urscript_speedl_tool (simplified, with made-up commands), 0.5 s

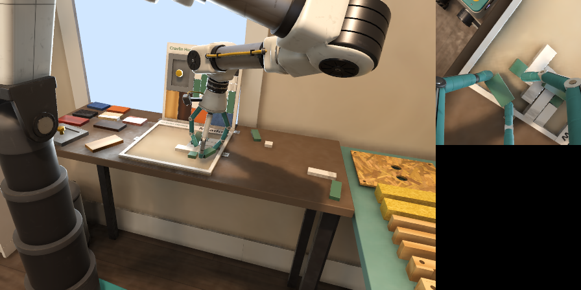R -24 432 793, -15 98 10, 13 -8 99, 56, tips 0 -36 199, 26 15 198, -32 20 200. Base. Camera 477, 2 47 88, 100 -5 0

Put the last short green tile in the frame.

speedl(in_tool([0.032, -0.002, 0.013, 0.04, 0.13, -0.60]), a=5)
rq_move(194)
set_thumb([0.000, 0.000, 0.000])
set_index([0.000, 0.000, 0.000])
set_middle([0.000, 0.000, 0.000])
set_base([0.000, 0.000, 0.000])
